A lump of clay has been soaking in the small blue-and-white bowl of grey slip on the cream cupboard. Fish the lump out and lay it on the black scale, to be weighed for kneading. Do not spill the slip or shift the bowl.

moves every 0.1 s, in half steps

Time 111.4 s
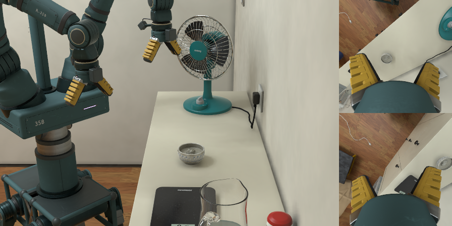C522 R438614565500600500573500568087e364532591 L489602631500600500573500568087e451523700

L500500500500500500497
L510514490500508498500
L523538473502522494493
L532554461502530492500
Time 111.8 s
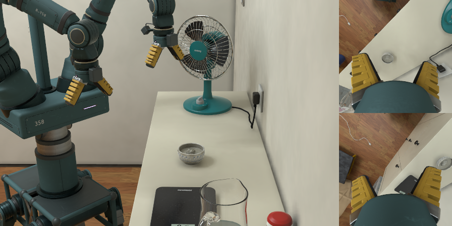C522 R438614565500600500573500568087e364532591 L492607627503600501580497560081e453524697

L536556458502532492494
L534554459502532492500
L534556459502532490495
L534556461502532490500
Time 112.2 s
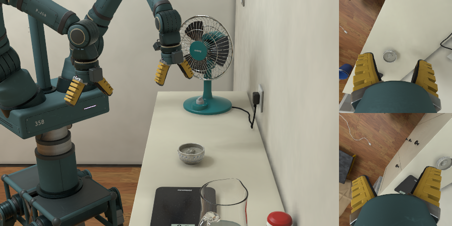C522 R438614565500600500573500568087e364532591 L500619619509600501591491539074e460530686

L534556459502534490496
L534554459502532490500
L532554459502532492495
L534556459500532492500
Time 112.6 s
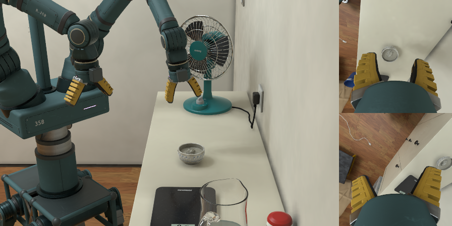C522 R438614565500600500573500568087e364532591 L508631610515599500598485516068e467538676

L536556458500532490497
L534556461502532490500
L532558461502532490500
L534562459502532492500
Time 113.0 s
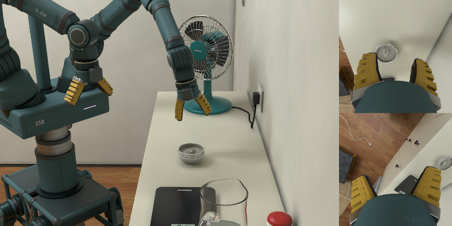C522 R438614565500600500573500568087e364532591 L515644601521598497597479492067e472548667

L534566461502532492500
L529556467500526492500
L517534479500516494500
L508516490500508496500
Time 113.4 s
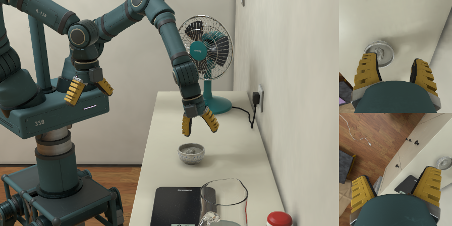C522 R438614565500600500573500568087e364532591 L521654595525597494594475476067e476558660

L504506498
hold
hold
L498504498
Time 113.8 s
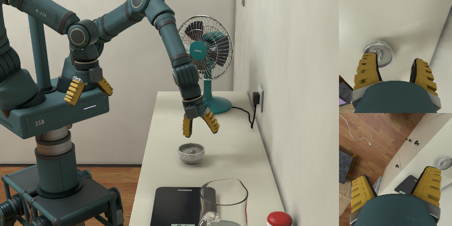C522 R438614565500600500573500568087e364532591 L521654595525597493593474475067e477559660

L489526482
L483548471
L487548477
L496536490
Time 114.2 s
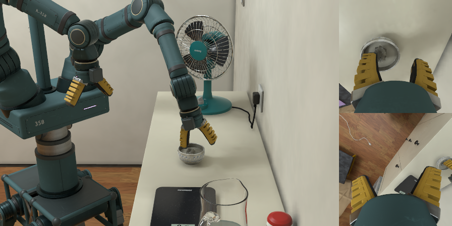C522 R438614565500600500573500568087e364532591 L519663590525597494593474475067e476564655

L500520500
L500514502
L500510500500502498500
L502506500
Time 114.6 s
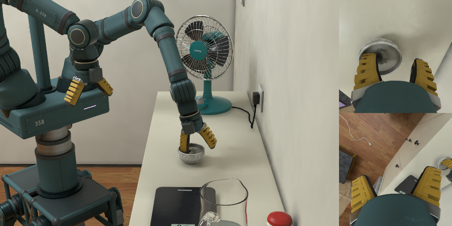C522 R438614565500600500573500568087e364532591 L519666590526596493593473475067e477566653

L504502500498500496500
L506502500498500494500
L504502498
L504500498
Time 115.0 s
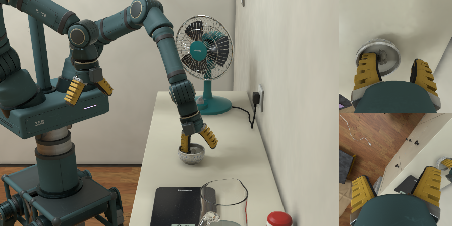C522 R438614565500600500573500568087e364532591 L519666590528596492592471475067e476566653

L506500500
hold
L498502500
L494504500
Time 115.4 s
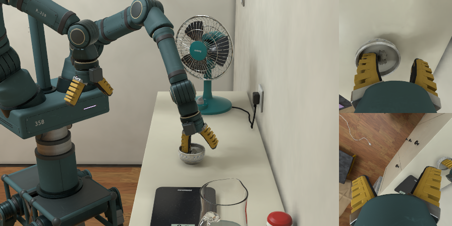C522 R438614565500600500573500568087e364532591 L520666590528596492592471475067e476567653

L492508502498500496500
L494510502498500492500
L496512500498500490500
L500512500498500488500
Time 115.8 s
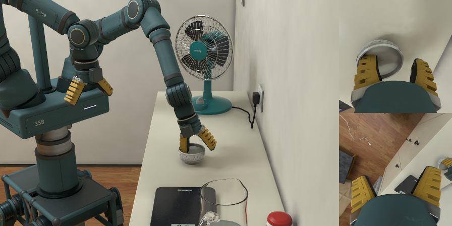C522 R438614565500600500573500568087e364532591 L519668590534594491590465475067e474566650

L502512500495500486500
L504510500495500486500
L504508500498500488500
L504506498498500490500
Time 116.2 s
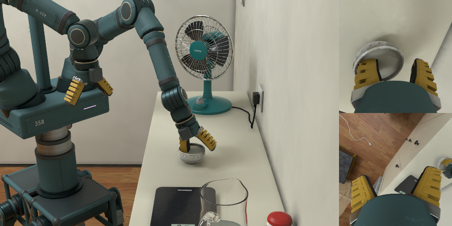C522 R438614565500600500573500568087e364532591 L519670590542590489587456476067e469564646

L504504500498500490500
L502504500498500490500
L502504500498500488500
L504504500496500488500
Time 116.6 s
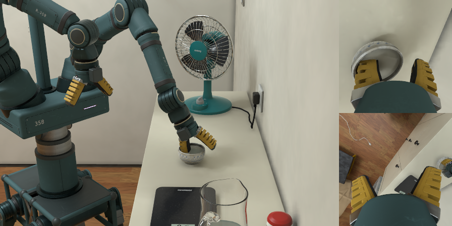C522 R438614565500600500573500568087e364532591 L520669590548587487584450477068e464564642

L504504500496500488500e465502471
L504502500495500486500
L504502500497500486500
L504500500497500486500
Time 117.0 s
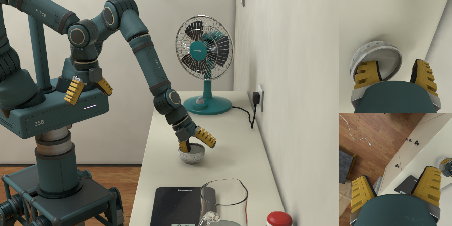C522 R438614565500600500573500568087e364532591 L520669590555582485579443478069e456564636

L506502500497500486500
L506500500495500486500e434520455
L504500498495500484500
L506498500497498484500e426532453
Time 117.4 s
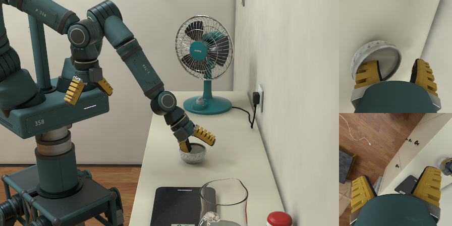C522 R438614566500600500573500568087e364532591 L520668590562576483574435480069e443566628

L504498498497498482500
L506496498495500478500
L502492494493502474500
L500486496491502474500
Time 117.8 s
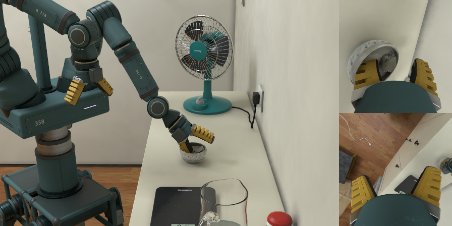C522 R438614565500600500573500568087e364532591 L521667590573566481563425483067e443567627

L498488496493500476500
L498488500493500478500
L496488500495500482500
R500500500 L498492500498500490500
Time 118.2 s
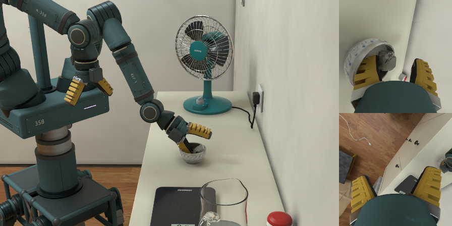C522 R438614565500600500573500568087e364532591 L520664590581555478553416486067e443567627

hold
hold
L502502500500500500495
L500502500500500502500
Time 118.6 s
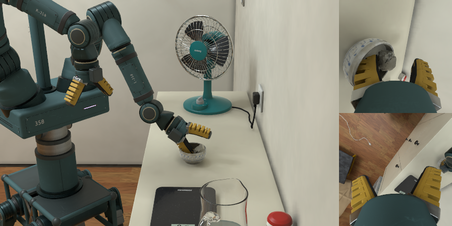C522 R438614565500600500573500568087e364532591 L520664590582553478551415486067e443567627

L498502502502500506492e496498500
L498504502502500510500e496496502
L500504500502500512495
L500504500505500514500
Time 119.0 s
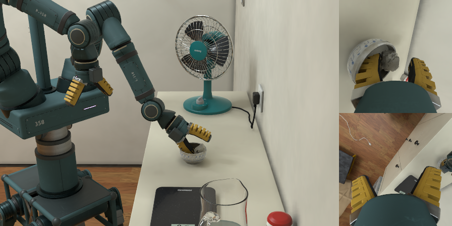C522 R438614565500600500573500568087e364532591 L520665590577560479558420485057e442566627

L500504500505500514494
L498506500505500514500
L500506500505500514495
L498504500503500514500
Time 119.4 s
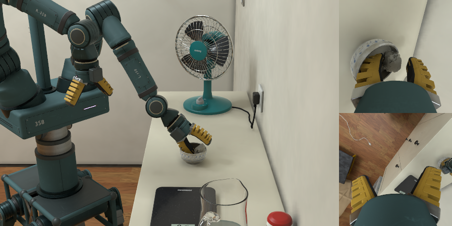C522 R438614565500600500573500568087e364532591 L520666590571568481566427482050e442566628

L498504500502500512494
L498504502504498512500e482508489
L498506500504500512495
L498504498502500512500e518494509
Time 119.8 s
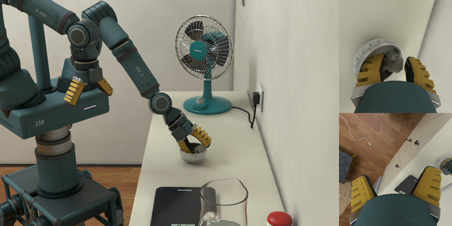C522 R438614565500600500573500568087e364532591 L519667590564574483572433480043e439567626

L500504500502500512495e555478534
L500502502502500512500
L500502502504500510494
L498500500502500508500
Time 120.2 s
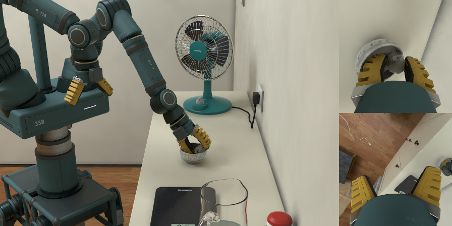C522 R438614565500600500573500568087e364532591 L519667590558580485577440479038e450563633

L498500500502500506490
L496500500502500506490
L496502500502500508500
L498502502500500506494
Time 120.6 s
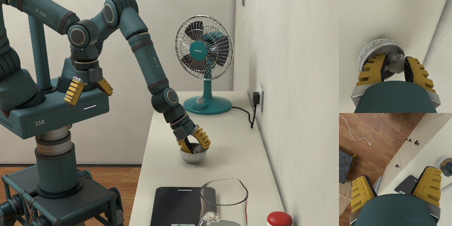C522 R438614565500600500573500568087e364532591 L518668590555582486580443479037e456562637

L502500502
hold
L500500500500500500490
L500500500
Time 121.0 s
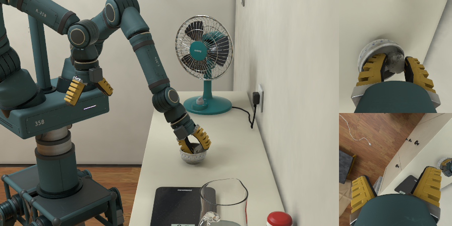C522 R438614565500600500573500568087e364532591 L518668591554583485580444479037e457562638

hold
hold
hold
hold
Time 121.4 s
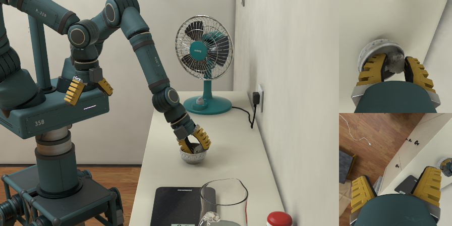C522 R438614565500600500573500568087e364532591 L518668591554583485580444479036e457562638

L498494500
L496490500
L494484502502500502500
L492480502502500508500
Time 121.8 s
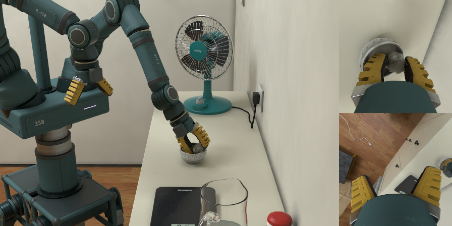C522 R438614565500600500573500568087e364532591 L517665591553584486581445478036e457560639

L490474502505500518500
L488474504507500524500
L490474504507500526500
L490474502507500528500
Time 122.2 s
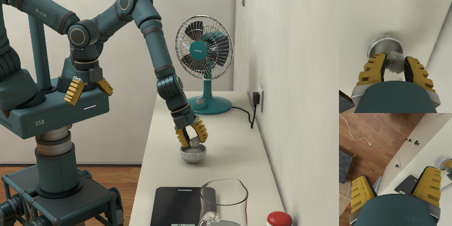C522 R438614565500600500573500568087e364532591 L515660592538592490589461476036e467557650

L494478502507500528500
L496484502507502526500
L498492500505502516500
hold
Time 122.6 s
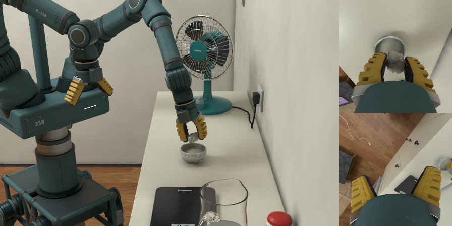C522 R438614565500600500573500568087e364532591 L514657592524597494594476474036e474559657

L500500498500500502500
L500500500
hold
L500500494498498500500
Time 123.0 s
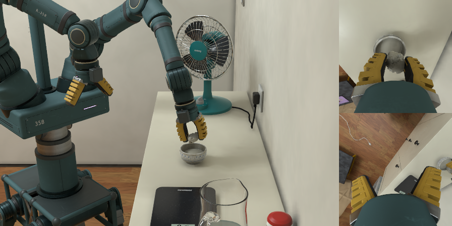C522 R438614565500600500573500568087e364532591 L514657592523597493594476475036e475559657

L493498464492492502500
L483496435486484507500
L477496419482480509500
L478496415480480509500
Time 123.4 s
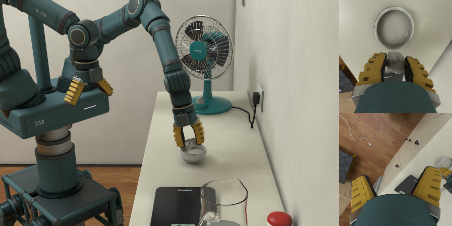C522 R438614565500600500573500568087e364532591 L511656578519597486597479488036e474564652

L479496417480480509500
L479498417480480509500
L479502419480482509500
L479506419480480509500
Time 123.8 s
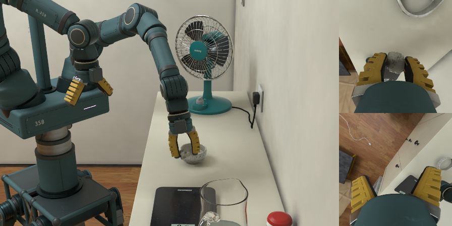C522 R438614565500600500573500568087e364532591 L507656560516596475599485505036e471572644

L481512421480480509500
L479516419478478511500
L481520421478478509500
L481524421478480509500
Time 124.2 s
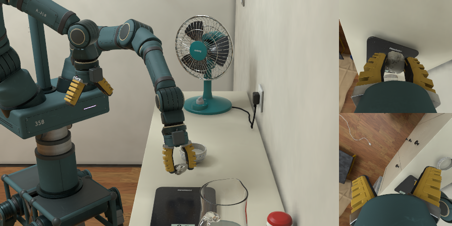C522 R438614565500600500573500568087e364532591 L503660543514592463597494523036e467583635

L481534427482484507500
L485540435488488504500
L488534452492492504500
L493522472
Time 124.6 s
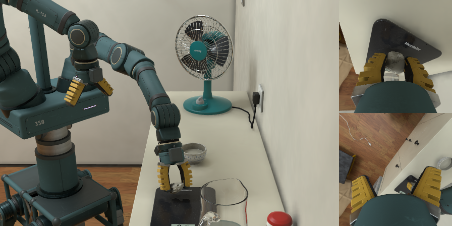C522 R438614565500600500573500568087e364532591 L500667530514589457595500531036e460602627

L500514490498498500500
L500514498
hold
L500504500
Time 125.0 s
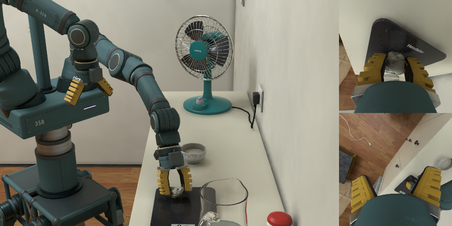C522 R438614565500600500573500568087e364532591 L500669530514589457595500531036e458607626

hold
hold
L500500500500500500512
hold
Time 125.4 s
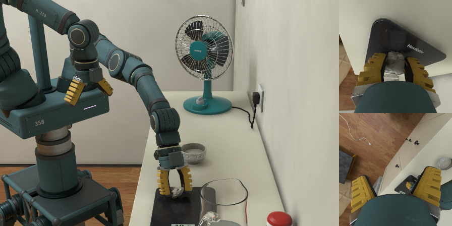C522 R438614565500600500573500568087e364532591 L500669530514589457595500531036e458607626

hold
hold
hold
L498490504
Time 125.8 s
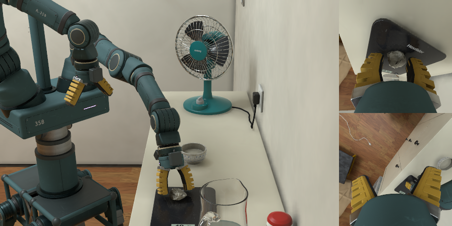C522 R438614565500600500573500568087e364532591 L500669530514589457595500531049e458607626

L497476512
L493454522
L485438531500500500517
L477432535
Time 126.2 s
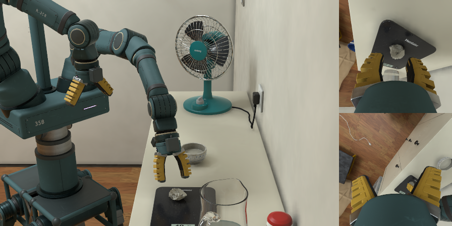C522 R438614565500600500573500568087e364532591 L497658535514589457595500531049e463590630

L474434537500500500533
L472434537
L473440535502500500532
L479456525
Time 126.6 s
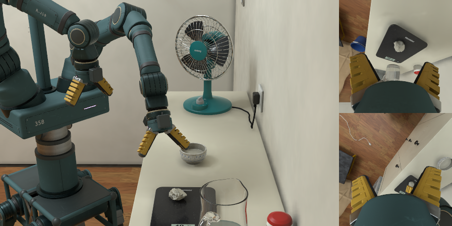C522 R438614565500600500573500568087e364532591 L491645542515589457595499531087e462570637

L487472515
L494490506
hold
hold
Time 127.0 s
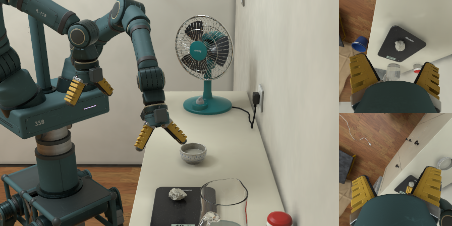C522 R438614565500600500573500568087e364532591 L490643544515589457595500531087e461565639

hold
hold
hold
hold
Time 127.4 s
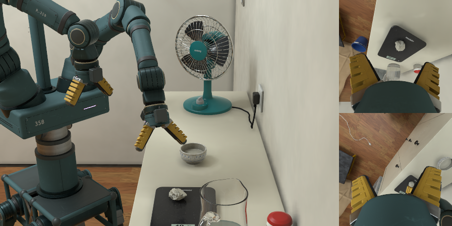C522 R438614565500600500573500568087e364532591 L490643544515589457595500531087e461565639

hold
hold
hold
hold
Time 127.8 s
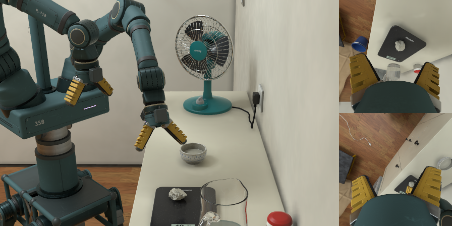C522 R438614565500600500573500568087e364532591 L490643544515589457595500531087e461565639

done
